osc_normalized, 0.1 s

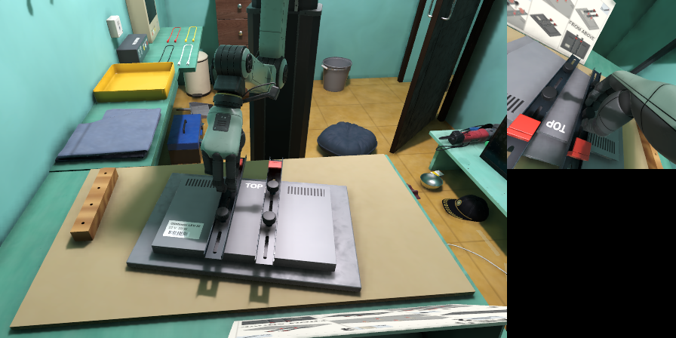R 576 -28 108, 0 0 -100, 100 -3 0, 30, tips 19 31 149, 31 80 150, 8 80 150, -13 49 75. Base. Camera 1128 142 595, -76 -16 -62, -20 98 -1

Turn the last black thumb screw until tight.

[0.000, 0.000, 0.000, 0.003, -0.003, 0.217, 0.49, 0.000, 0.000, 0.000, 0.000, 0.000, 0.000, 0.000, 0.000, 0.000, 0.000, 0.000, 0.000, 0.000, 0.000, 0.000]
